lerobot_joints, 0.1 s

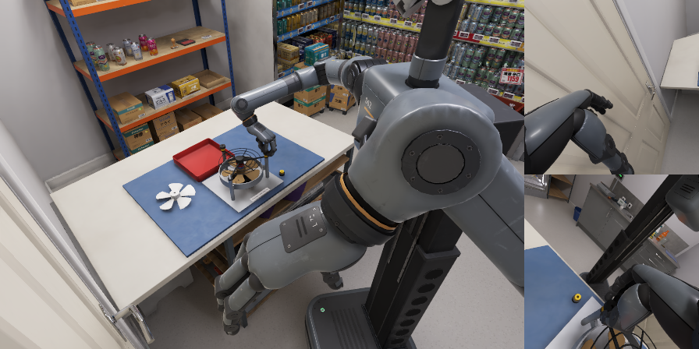R joints 1 74 -16 96 102 -101 -127, 346 -458 164, -1 0 -100, -74 68 1, 19, tips 18 26 123, 25 60 125, 6 64 124, -13 42 57. L joints -5 88 50 121 94 -97 28, 429 415 616, 0 0 -100, -100 0 0, 96, tips 17 13 122, 29 -106 123, 6 -107 125, -18 -107 121. Torso joints 863. Base. Camera 459 601 946, -6 -76 -65, -99 12 -5
{"right_j1.pos": 1.1, "right_j2.pos": 73.6, "right_j3.pos": -15.6, "right_j4.pos": 96.2, "right_j5.pos": 101.6, "right_j6.pos": -101.1, "right_j7.pos": -126.6, "right_grip.pos": 20, "right_thumb_x.pos": 18.4, "right_thumb_y.pos": 26.4, "right_thumb_z.pos": 123.4, "right_index_x.pos": 24.7, "right_index_y.pos": 60.3, "right_index_z.pos": 124.8, "right_middle_x.pos": 5.6, "right_middle_y.pos": 64.0, "right_middle_z.pos": 124.1, "right_ring_x.pos": -13.5, "right_ring_y.pos": 41.8, "right_ring_z.pos": 56.6, "left_j1.pos": -5.3, "left_j2.pos": 88.0, "left_j3.pos": 50.4, "left_j4.pos": 120.7, "left_j5.pos": 93.9, "left_j6.pos": -97.4, "left_j7.pos": 28.5, "left_grip.pos": 100, "left_thumb_x.pos": 16.9, "left_thumb_y.pos": 12.7, "left_thumb_z.pos": 121.9, "left_index_x.pos": 29.1, "left_index_y.pos": -106.0, "left_index_z.pos": 123.5, "left_middle_x.pos": 5.6, "left_middle_y.pos": -106.9, "left_middle_z.pos": 124.6, "left_ring_x.pos": -18.0, "left_ring_y.pos": -107.0, "left_ring_z.pos": 121.0, "t1.pos": 863.0, "forward.pos": 0.0, "left.pos": 0.0, "turn_left.pos": 0.0}

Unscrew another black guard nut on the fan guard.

{"right_j1.pos": 1.1, "right_j2.pos": 73.6, "right_j3.pos": -15.5, "right_j4.pos": 96.4, "right_j5.pos": 101.6, "right_j6.pos": -101.1, "right_j7.pos": -126.4, "right_grip.pos": 26, "right_thumb_x.pos": 18.4, "right_thumb_y.pos": 23.4, "right_thumb_z.pos": 123.4, "right_index_x.pos": 24.7, "right_index_y.pos": 64.3, "right_index_z.pos": 124.8, "right_middle_x.pos": 5.6, "right_middle_y.pos": 68.0, "right_middle_z.pos": 124.1, "right_ring_x.pos": -13.5, "right_ring_y.pos": 41.3, "right_ring_z.pos": 56.5, "left_j1.pos": -5.3, "left_j2.pos": 88.0, "left_j3.pos": 50.4, "left_j4.pos": 120.8, "left_j5.pos": 93.9, "left_j6.pos": -97.4, "left_j7.pos": 28.5, "left_grip.pos": 100, "left_thumb_x.pos": 16.9, "left_thumb_y.pos": 12.7, "left_thumb_z.pos": 121.9, "left_index_x.pos": 29.1, "left_index_y.pos": -106.0, "left_index_z.pos": 123.5, "left_middle_x.pos": 5.6, "left_middle_y.pos": -106.9, "left_middle_z.pos": 124.6, "left_ring_x.pos": -18.0, "left_ring_y.pos": -107.0, "left_ring_z.pos": 121.0, "t1.pos": 863.0, "forward.pos": 0.0, "left.pos": 0.0, "turn_left.pos": 0.0}
